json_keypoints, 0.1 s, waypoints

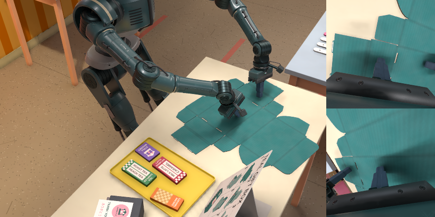R 592 -28 18, 14 46 -88, -18 -86 -48, 0. L 620 136 17, 17 -22 -96, -27 -95 17, 0. Base. Camera 1030 -1201 1179, -42 61 -68, 84 55 -3
{"right": {"points": [574.8, -83.0, 122.7, 593.8, -19.1, 22.4, 590.3, -36.3, 12.8]}, "left": {"points": [599.5, 162.6, 132.6, 617.5, 126.9, 19.0, 622.9, 145.8, 15.6]}, "base": [0.0, 0.0, 0.000]}

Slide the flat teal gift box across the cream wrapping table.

{"right": {"points": [532.4, -77.1, 116.1, 551.6, -14.2, 15.2, 548.0, -31.5, 5.7]}, "left": {"points": [571.0, 163.3, 128.4, 568.1, 132.7, 12.0, 571.7, 152.0, 8.5]}, "base": [0.3, 0.2, 0.000]}
